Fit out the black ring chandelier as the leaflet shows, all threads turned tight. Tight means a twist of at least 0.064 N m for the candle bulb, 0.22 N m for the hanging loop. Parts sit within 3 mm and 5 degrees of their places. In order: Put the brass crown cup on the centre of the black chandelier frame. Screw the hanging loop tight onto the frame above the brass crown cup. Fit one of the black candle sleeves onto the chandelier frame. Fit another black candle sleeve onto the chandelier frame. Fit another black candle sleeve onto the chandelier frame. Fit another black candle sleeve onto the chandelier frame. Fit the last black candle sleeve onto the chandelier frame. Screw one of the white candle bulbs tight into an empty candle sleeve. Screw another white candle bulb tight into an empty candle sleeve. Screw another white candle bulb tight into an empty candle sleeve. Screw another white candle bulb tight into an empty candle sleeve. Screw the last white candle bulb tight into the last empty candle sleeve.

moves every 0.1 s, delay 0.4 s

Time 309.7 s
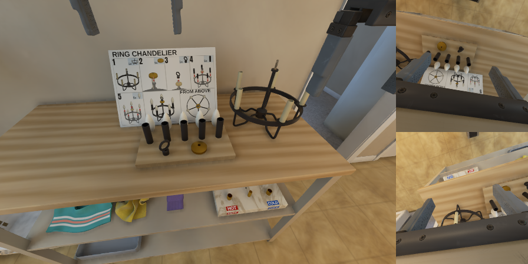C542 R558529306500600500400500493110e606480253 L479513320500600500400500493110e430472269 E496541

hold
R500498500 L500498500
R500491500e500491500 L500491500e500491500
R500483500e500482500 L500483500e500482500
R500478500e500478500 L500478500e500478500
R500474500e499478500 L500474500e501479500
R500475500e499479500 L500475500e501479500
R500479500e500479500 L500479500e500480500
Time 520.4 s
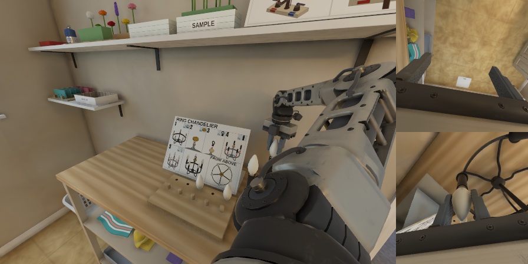C524 R580586395500600500537500407033e578512326 L415519257500600500453500412110e432478189 E438524

R500501500500554500500
R500501500500552501500
R500501500500544500500
R500501500499533500500
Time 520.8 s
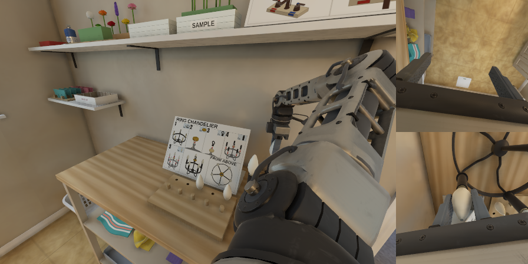C524 R580587395500600500456500410033e575508327 L415519257500600500453500412110e432478189 E438524

R500501500500517500500
R500501500500505500500
hold
hold
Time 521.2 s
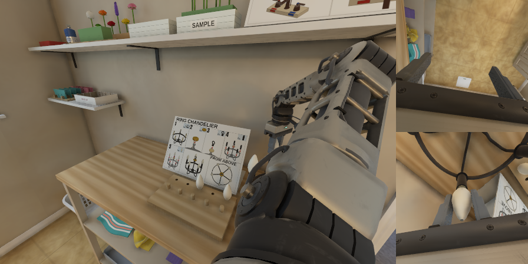C524 R580587395500600500408500461033e571505329 L415519257500600500453500412110e432478189 E438524

R500500500500500500510
hold
hold
R500500500
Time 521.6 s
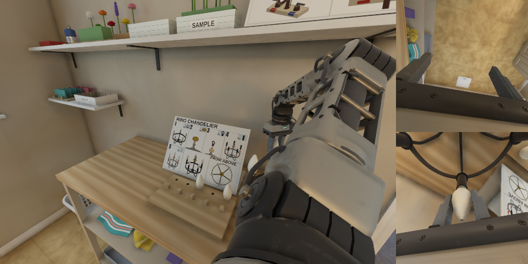C524 R580587395500600500404500471033e570505329 L415519257500600500453500412110e432478189 E438524

R500500500500493500500
R500500500500481500500e507505497
R500500500500467500500
R500500500500455500500
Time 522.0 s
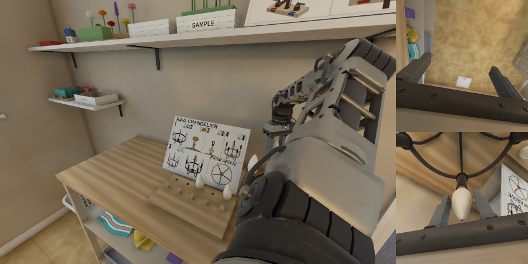C524 R580587395500600500404500471043e570505329 L415519257500600500453500412110e432478189 E438524

R500500500500448500500
R500500500500446500500
R500500500500446500500
R500500500500446500500e509511496
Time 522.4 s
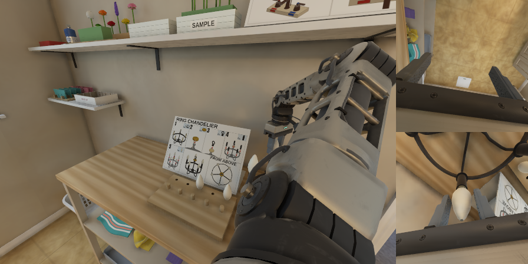C524 R580587395500600500422500438043e573507327 L415519257500600500453500412110e432478189 E438524

R500500500500446500500
R500500501501446500500
R500500500501446500500
R500500500500446499500
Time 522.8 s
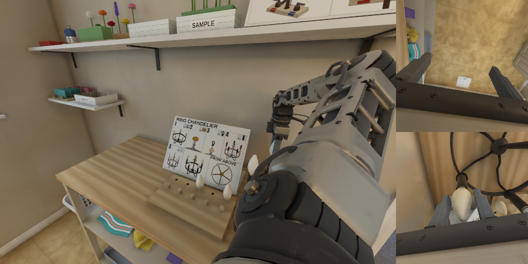C524 R580587395500600500492500400043e577511326 L415519257500600500453500412110e432478189 E438524

R500500500500446499500
R500500500500447500500e506509498
R500500500500447500500
R500501500500446500500
